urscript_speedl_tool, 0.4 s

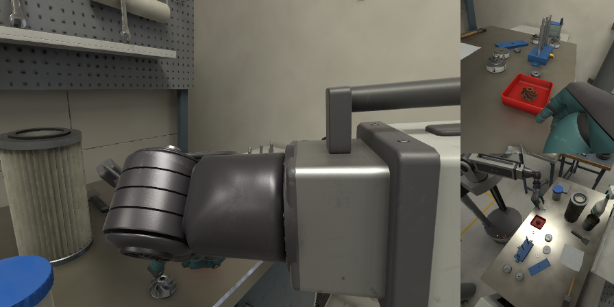R -70 261 348, -38 87 31, 62 -1 78, 30, tips 15 14 122, 15 82 123, 6 36 87, -9 31 78, -18 32 70. Base. Camera 319, 1 26 96, 100 -4 0

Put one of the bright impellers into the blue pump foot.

speedl(in_tool([-0.011, -0.033, -0.006, -0.04, 0.02, 0.06]), a=5)
rq_move(172)
set_thumb([0.000, 0.000, 0.000])
set_index([0.000, 0.000, 0.000])
set_middle([0.000, 0.000, 0.000])
set_ring([0.000, 0.000, 0.000])
set_little([0.000, 0.000, 0.000])
set_base([0.000, 0.000, 0.000])
